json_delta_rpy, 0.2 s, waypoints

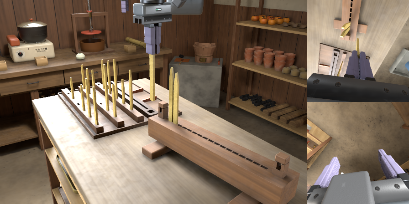R 397 -431 1193, 0 0 -100, 0 -100 0, 94. L 94 814 1200, 0 0 -100, 72 69 0, 6. Base. Camera 20 1610 1376, 9 -92 -39, -100 -9 -1

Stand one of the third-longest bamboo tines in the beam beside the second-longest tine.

{"right": {"position": {"x": 0.0, "y": 0.1, "z": -0.1}}, "left": {"position": {"x": -40.2, "y": 28.5, "z": -13.7}, "rotation": {"roll": 0.3, "pitch": 0.5, "yaw": -2.3}, "grip": 0.00}, "base": {"forward": 0.0, "left": 0.1, "turn_left": 0.0}}
